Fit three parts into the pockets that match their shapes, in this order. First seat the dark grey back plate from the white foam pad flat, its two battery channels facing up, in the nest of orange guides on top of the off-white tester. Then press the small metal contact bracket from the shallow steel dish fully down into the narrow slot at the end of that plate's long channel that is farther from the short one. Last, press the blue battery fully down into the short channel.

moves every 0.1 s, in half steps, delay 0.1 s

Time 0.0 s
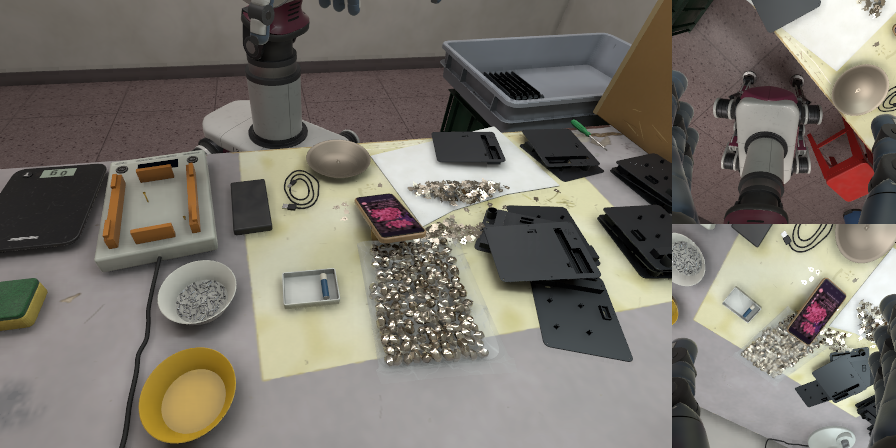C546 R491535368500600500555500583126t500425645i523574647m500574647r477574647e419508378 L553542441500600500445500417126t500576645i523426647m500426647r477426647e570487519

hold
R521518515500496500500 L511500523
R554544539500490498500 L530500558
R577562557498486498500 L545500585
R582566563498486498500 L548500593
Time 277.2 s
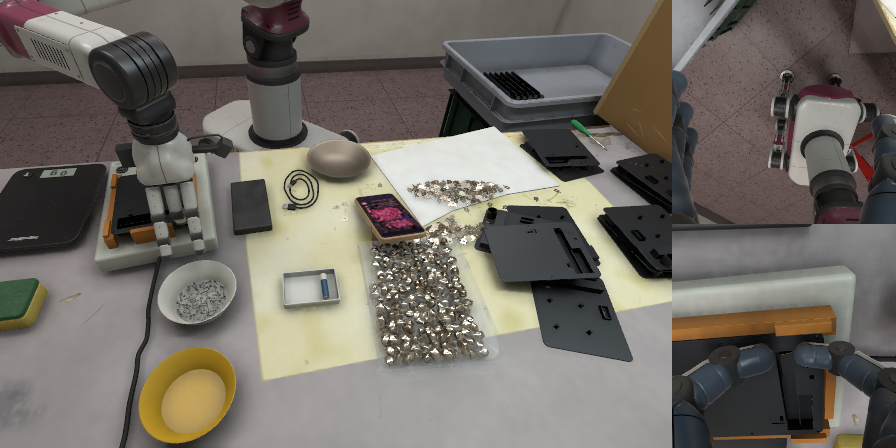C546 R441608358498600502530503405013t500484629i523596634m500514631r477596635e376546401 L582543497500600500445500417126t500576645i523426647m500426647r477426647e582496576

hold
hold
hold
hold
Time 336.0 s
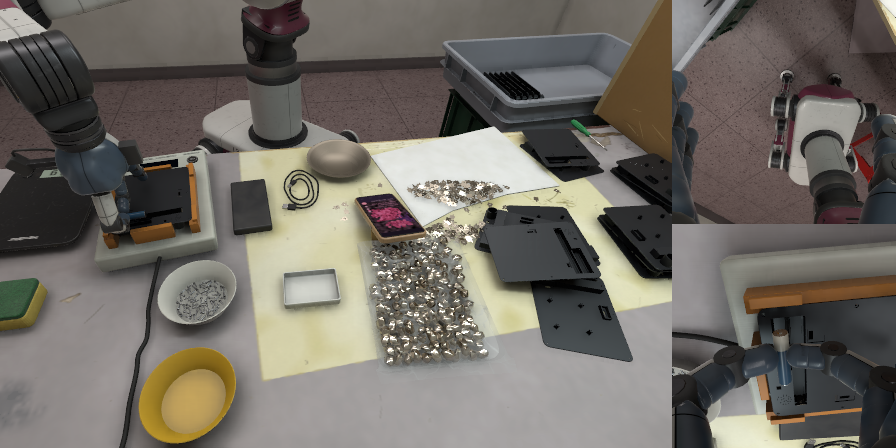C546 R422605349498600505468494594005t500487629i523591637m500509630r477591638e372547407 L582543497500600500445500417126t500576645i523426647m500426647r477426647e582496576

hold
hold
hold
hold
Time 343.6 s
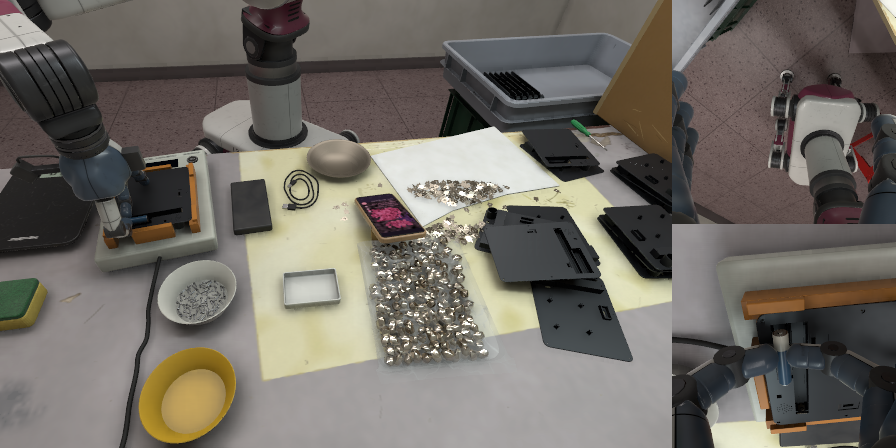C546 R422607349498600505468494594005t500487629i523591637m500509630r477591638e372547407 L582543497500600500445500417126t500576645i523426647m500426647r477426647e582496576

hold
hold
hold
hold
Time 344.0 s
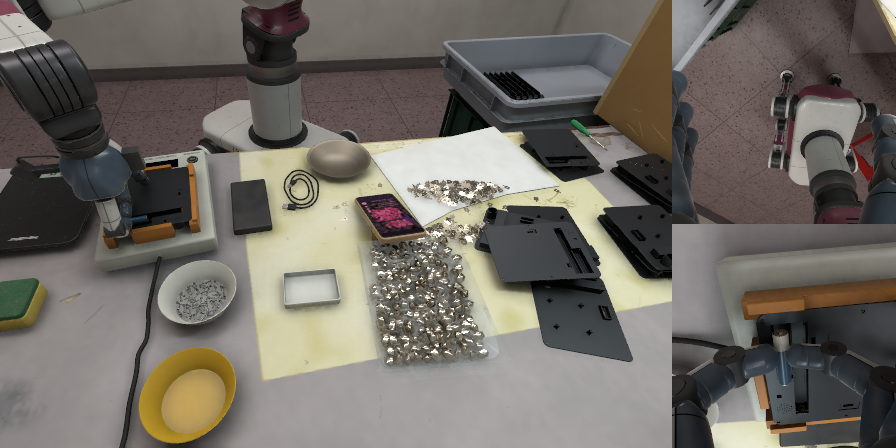C546 R422607349498600505468494594005t500487629i523591637m500509630r477591638e372547407 L582543497500600500445500417126t500576645i523426647m500426647r477426647e582496576

hold
hold
hold
hold
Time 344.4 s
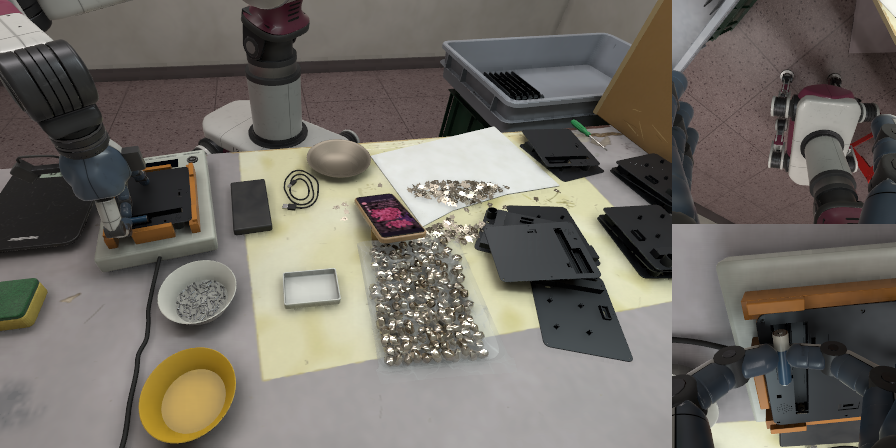C546 R422607349498600505468494594005t500487629i523591637m500509630r477591638e372547407 L582543497500600500445500417126t500576645i523426647m500426647r477426647e582496576

hold
hold
hold
hold
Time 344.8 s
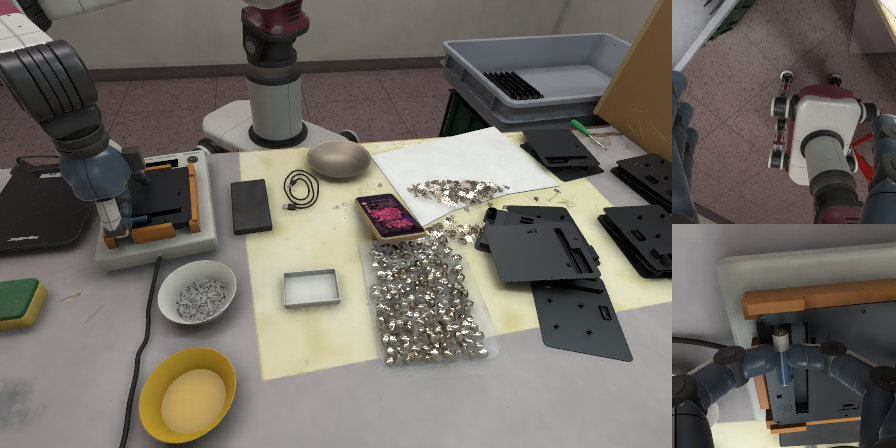C546 R422607349498600505468494594005t500487629i523591637m500509630r477591638e372547407 L582543497500600500445500417126t500576645i523426647m500426647r477426647e582496576

hold
R500502500
R500504500
R500506500
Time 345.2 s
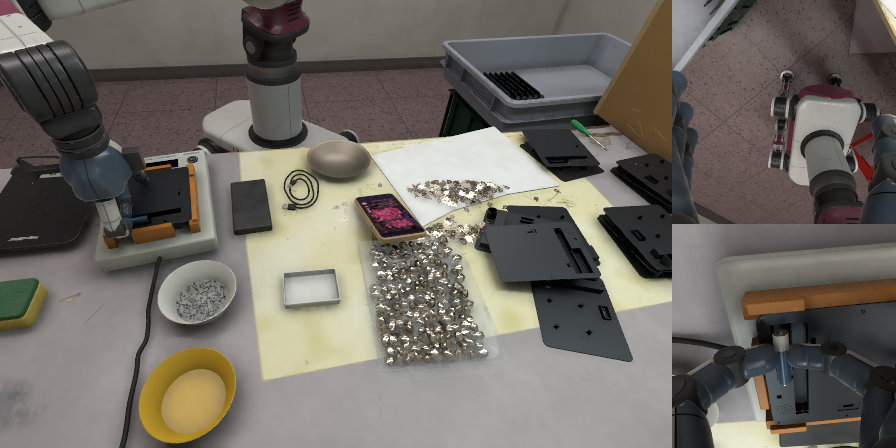C546 R422607349498600505468494594005t500487629i523591637m500509630r477591638e372548407 L582543497500600500445500417126t500576645i523426647m500426647r477426647e582496576

R500506500
hold
hold
R500500500
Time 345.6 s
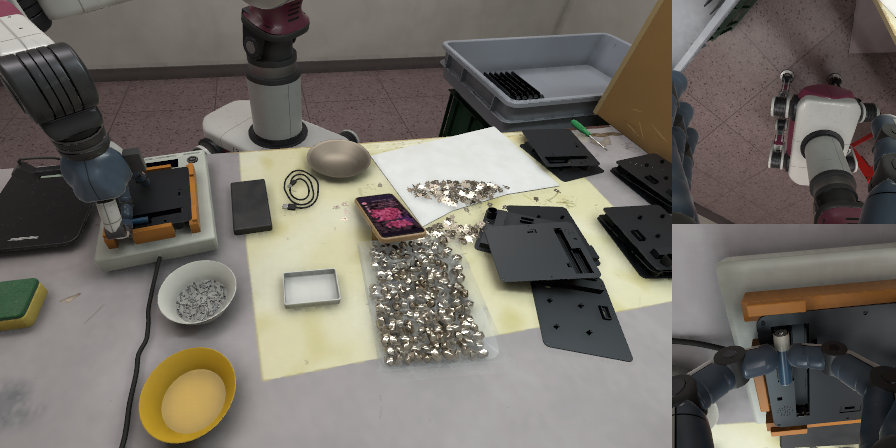C546 R422608349498600505468495595005t500487628i523591637m500510630r477591638e372548407 L582543497500600500445500417126t500576645i523426647m500426647r477426647e582496576

hold
hold
hold
hold
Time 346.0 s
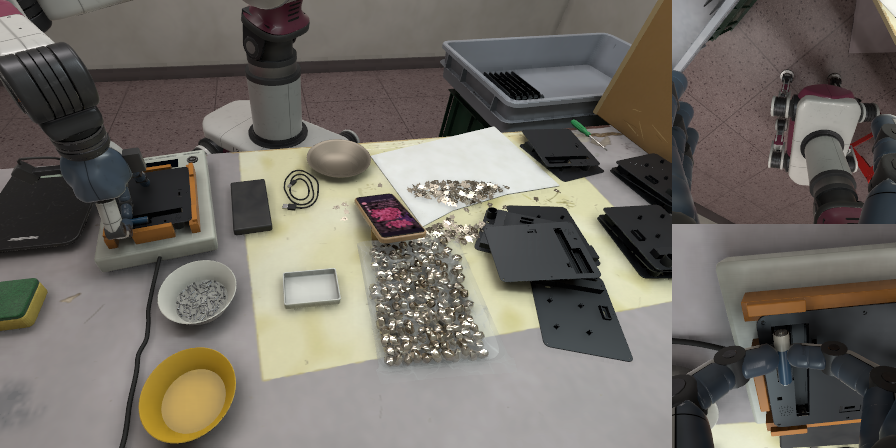C546 R422608349498600505468495595005t500487628i523591637m500510630r477591638e372548407 L582543497500600500445500417126t500576645i523426647m500426647r477426647e582496576

hold
hold
hold
hold
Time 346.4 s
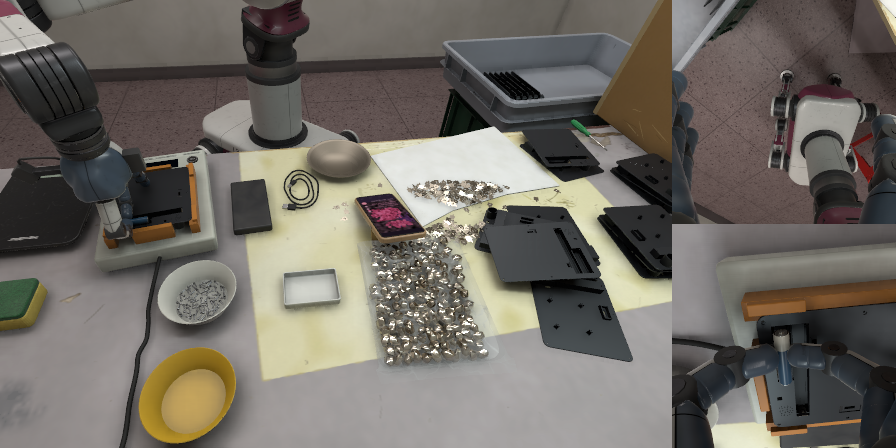C546 R422608349498600505468495595005t500487628i523591637m500510630r477591638e372548407 L582543497500600500445500417126t500576645i523426647m500426647r477426647e582496576

hold
hold
hold
hold
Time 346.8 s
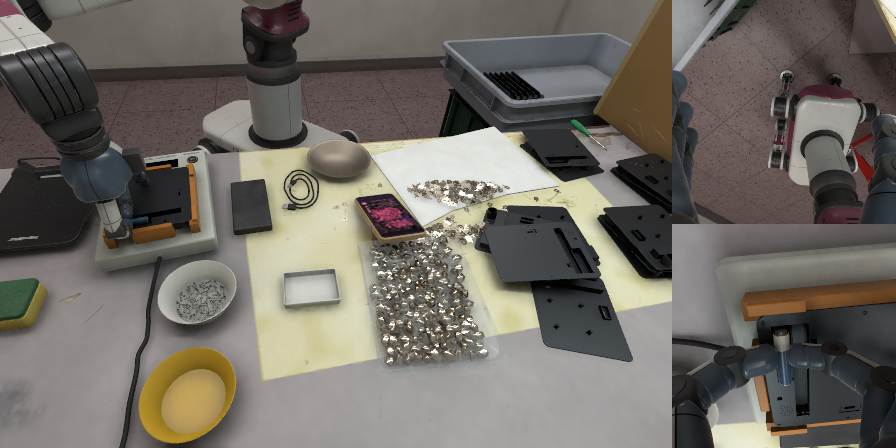C546 R422608349498600505468495595005t500487628i523591637m500510630r477591638e372548407 L582543497500600500445500417126t500576645i523426647m500426647r477426647e582496576

hold
hold
hold
hold
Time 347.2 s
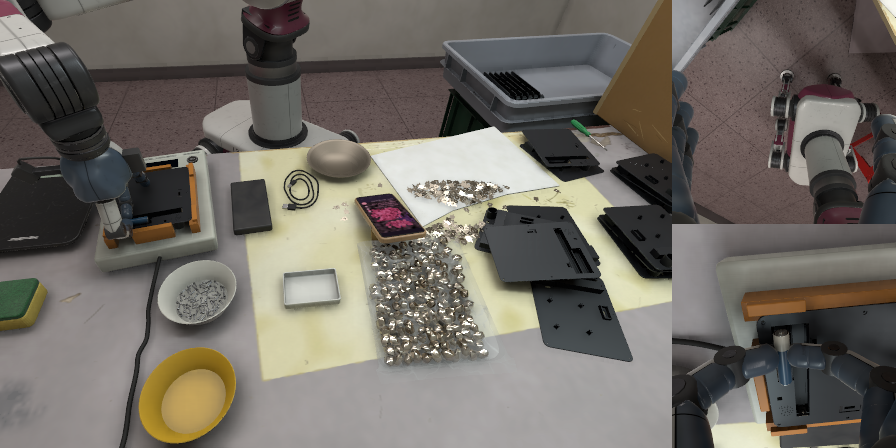C546 R422608349498600505468495595005t500487628i523591637m500510630r477591638e372548407 L582543497500600500445500417126t500576645i523426647m500426647r477426647e582496576

hold
hold
hold
R500500500502500500500
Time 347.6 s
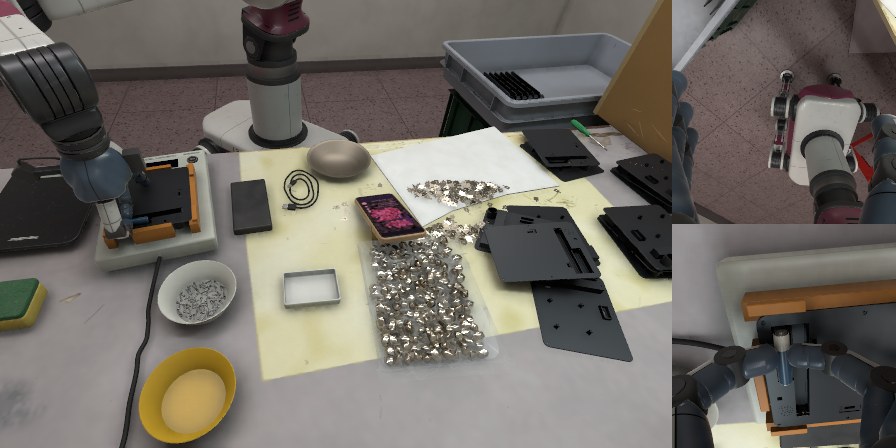C546 R422608349498600505468494595005t500487628i523591637m500510630r477591638e372548407 L582543497500600500445500417126t500576645i523426647m500426647r477426647e582496576

R500502500508500502500
R502502500512500505500
R502502500516498505500
R502504500516498505500
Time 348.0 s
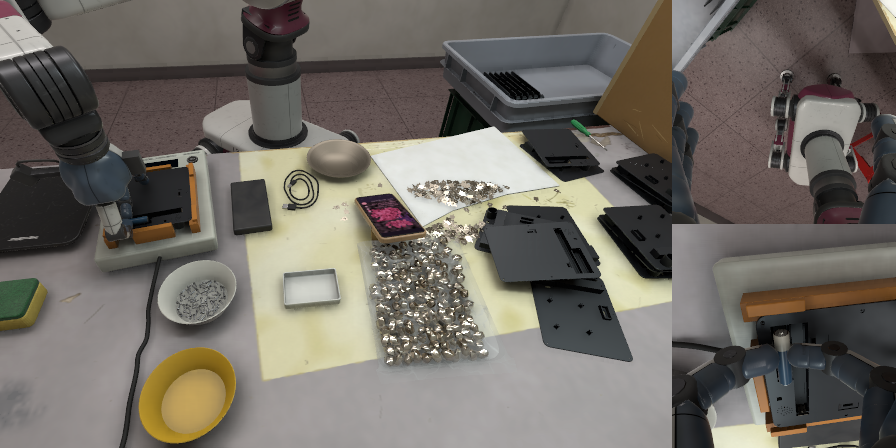C546 R422607349496599512468487594005t500488628i523591637m500510630r477591638e374546403 L582542497500600500445500417126t500576645i523426647m500426647r477426647e582496576

hold
R502506502504500502500
hold
hold
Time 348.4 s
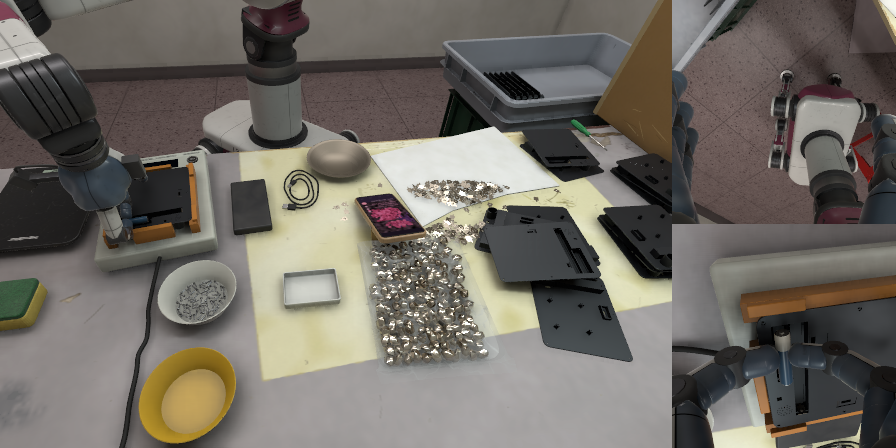C546 R422608349495599516468483593005t500488627i523591637m500510631r477591638e376546401 L582543497500600500445500417126t500576645i523426647m500426647r477426647e582496576

hold
hold
hold
hold
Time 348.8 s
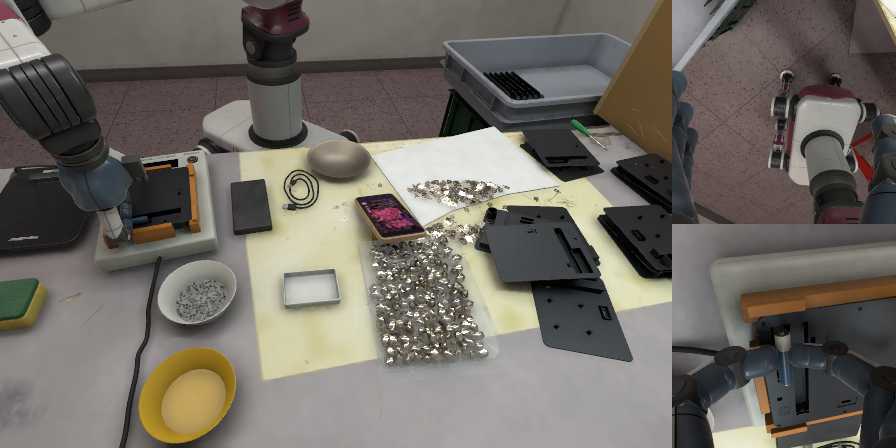C546 R422608349495599516468483593005t500488627i523591637m500510631r477591638e376546401 L582543497500600500445500417126t500576645i523426647m500426647r477426647e582496576

hold
hold
hold
Rt500500501i500500501m500496498
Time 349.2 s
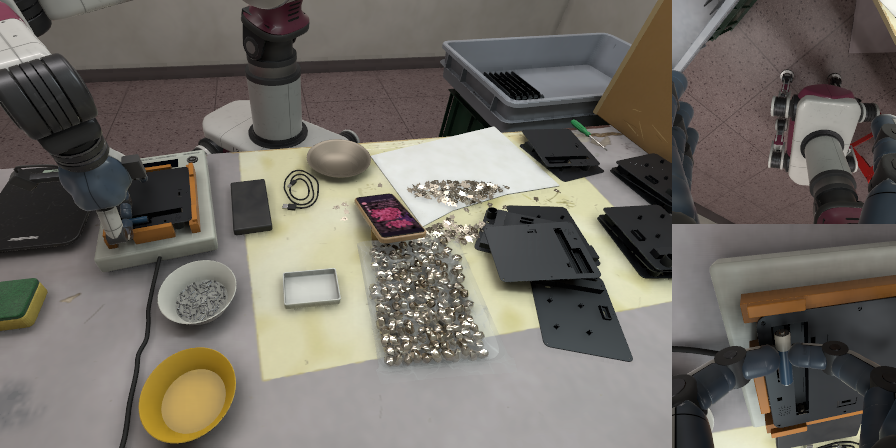C546 R422608349495599516468483593005t500488627i523591637m500510631r477591638e376546401 L582543497500600500445500417126t500576645i523426647m500426647r477426647e582496576

hold
hold
hold
hold
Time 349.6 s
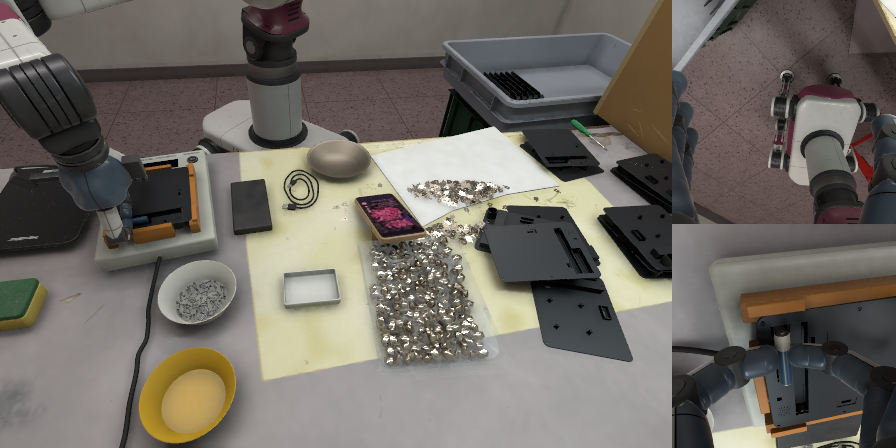C546 R422608349495599516468483593005t500488627i523591638m500510631r477591638e376546401 L582543497500600500445500417126t500576645i523426647m500426647r477426647e582496576

hold
hold
hold
R500504502496498498500
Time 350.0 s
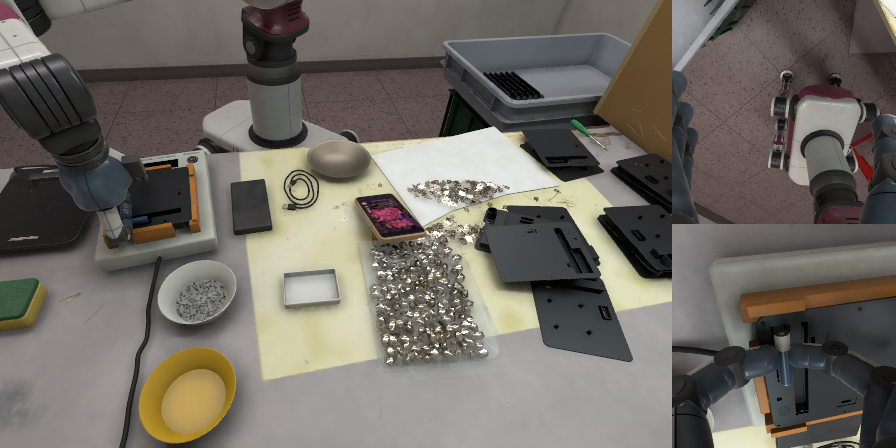C546 R422608349495599516468483593005t500488627i523591638m500510631r477591638e376546401 L582543497500600500445500417126t500576645i523426647m500426647r477426647e582496576

R500502502488498495500m500495497
R500502502484500495500
R502502502486500495500
R502502502492500498500
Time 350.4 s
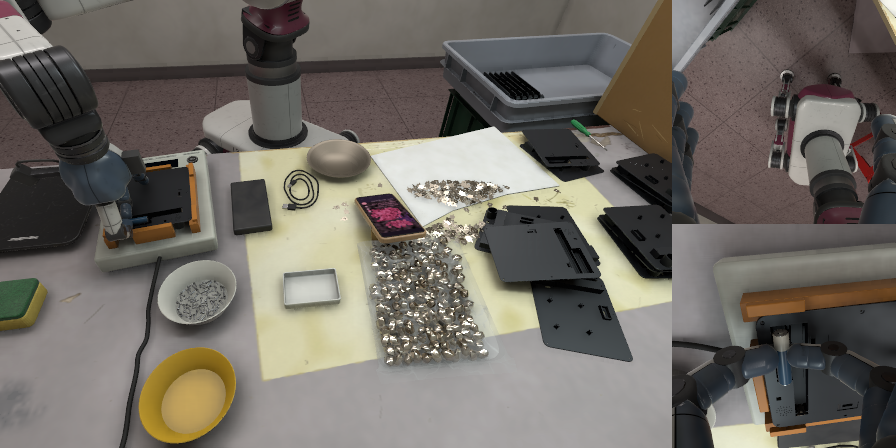C546 R422608349498600507467493594005t500487628i523591638m500509630r477591638e372547406 L582542497500600500445500417126t500576645i523426647m500426647r477426647e582496576

hold
hold
hold
hold
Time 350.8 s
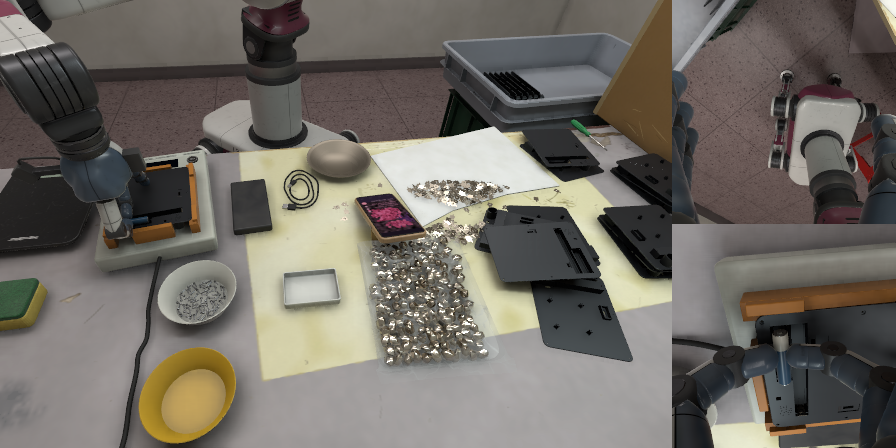C546 R422608349498600506468494594005t500487629i523591638m500509630r477591638e372548407 L582542497500600500445500417126t500576645i523426647m500426647r477426647e582496576

hold
hold
hold
hold
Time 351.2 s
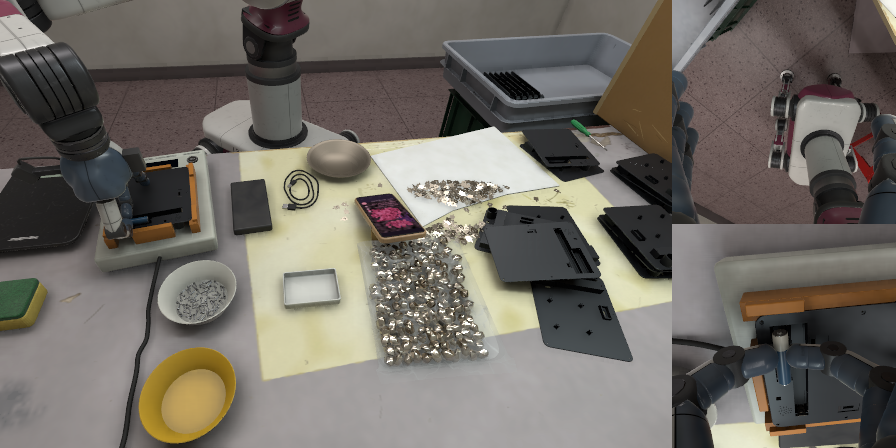C546 R422608349498600506468494594005t500487629i523591638m500509630r477591638e372547407 L582542497500600500445500417126t500576645i523426647m500426647r477426647e582496576

hold
hold
hold
hold
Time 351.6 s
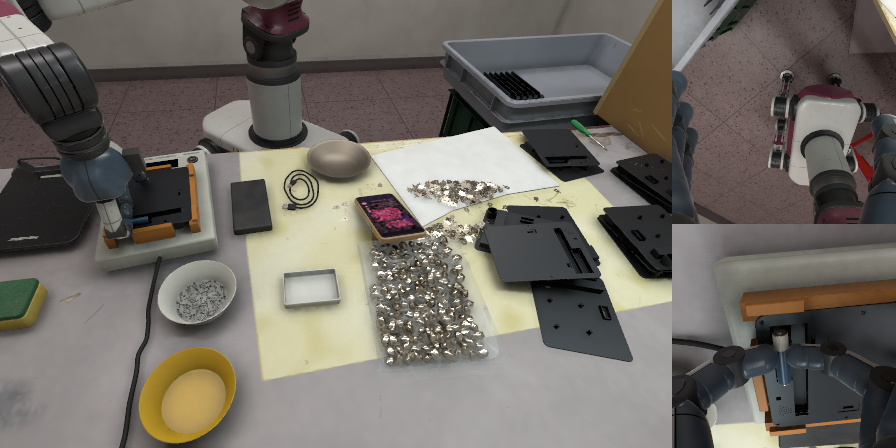C546 R422608349498600506468494594005t500487629i523591638m500509630r477591638e372547407 L582542497500600500445500417126t500576645i523426647m500426647r477426647e582496576

hold
hold
hold
hold
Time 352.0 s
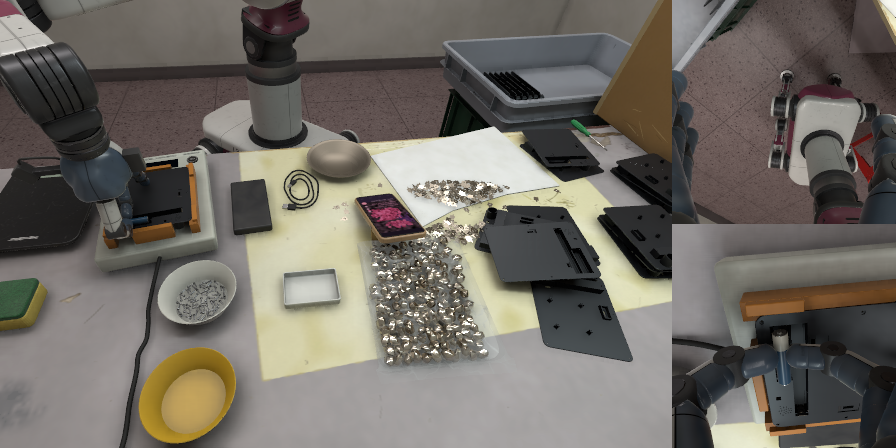C546 R422608349498600506468494594005t500487629i523591638m500509630r477591638e372547407 L582542497500600500445500417126t500576645i523426647m500426647r477426647e582496576

hold
R502500500498500500500
hold
R502500500
